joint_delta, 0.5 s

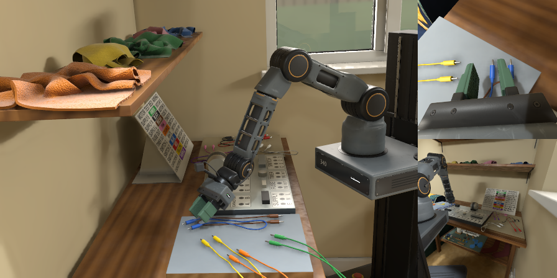R joints 0 54 100 153 32 14, 665 47 65, 80 24 -56, 29 -96 0, 34. Torso joints 498. Base. Camera 1025 1191 676, -32 -90 -31, -93 35 -6

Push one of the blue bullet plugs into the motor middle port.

R496509495527500483483 B500500500
